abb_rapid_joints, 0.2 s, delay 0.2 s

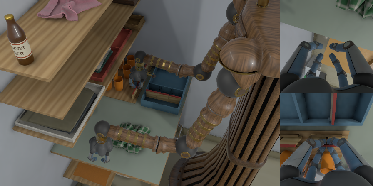R joints 3 10 8 82 -1 -85 -52, 642 -332 83, 11 -1 -99, 74 67 7, 12, tips 0 -14 180, 15 0 180, 0 17 180, -17 1 180. L joints 30 13 -26 89 7 -90 54, 673 317 152, 18 -1 -98, -54 -84 -9, 37, tips 0 28 179, 28 0 179, 0 -28 179, -29 0 179. Torso joints 628. Base. Camera 206 1070 1594, 19 -65 -74, -96 -27 -2
T_ROB_R: MoveAbsJ [3.0,10.3,7.6,81.8,-1.0,-85.4,-52.2], vmax, fine, tool0;
T_ROB_R: g_MoveTo 12.2;
T_ROB_R: Set_thumb [0.0,-14.5,180.3];
T_ROB_R: Set_index [15.4,0.1,179.7];
T_ROB_R: Set_middle [-0.4,17.3,179.7];
T_ROB_R: Set_ring [-16.7,0.8,180.3];
T_ROB_L: MoveAbsJ [29.9,12.9,-26.3,88.9,6.8,-90.2,53.7], vmax, fine, tool0;
T_ROB_L: g_MoveTo 37.2;
T_ROB_L: Set_thumb [0.0,28.3,178.5];
T_ROB_L: Set_index [28.5,0.0,178.8];
T_ROB_L: Set_middle [0.0,-28.5,178.8];
T_ROB_L: Set_ring [-28.5,0.0,178.7];
Set_torso [628.3];
Set_base [0.0,0.0,0.0];

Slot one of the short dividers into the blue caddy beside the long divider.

T_ROB_R: MoveAbsJ [3.1,10.2,7.6,83.2,-0.9,-86.8,-52.3], vmax, fine, tool0;
T_ROB_R: g_MoveTo 0.0;
T_ROB_R: Set_thumb [0.0,8.5,166.1];
T_ROB_R: Set_index [-13.7,0.4,159.9];
T_ROB_R: Set_middle [0.0,-12.0,159.7];
T_ROB_R: Set_ring [15.3,-0.2,158.6];
T_ROB_L: g_MoveTo 37.6;
T_ROB_L: Set_thumb [0.0,28.4,178.5];
T_ROB_L: Set_index [28.9,0.0,179.2];
T_ROB_L: Set_middle [0.0,-29.0,179.2];
T_ROB_L: Set_ring [-29.0,0.0,179.2];
Set_base [0.2,0.1,0.0];
